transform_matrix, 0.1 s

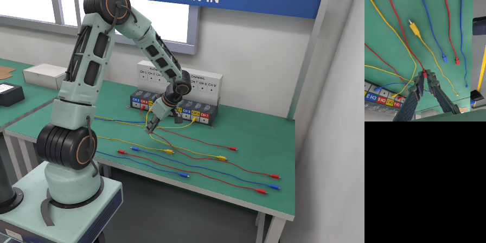R 465 -20 74, 13 48 -87, -97 24 -1, 11. Base. Camera -406 -434 674, 82 26 -50, 34 -94 6
matrix: -0.202 -0.971 0.131 0.465 -0.842 0.240 0.484 -0.020 -0.501 -0.012 -0.865 0.074; gripper: 0.011
base: 0.000 0.000 0.000

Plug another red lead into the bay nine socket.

matrix: -0.341 -0.918 0.204 0.485 -0.796 0.397 0.456 -0.044 -0.500 -0.007 -0.866 0.084; gripper: 0.000
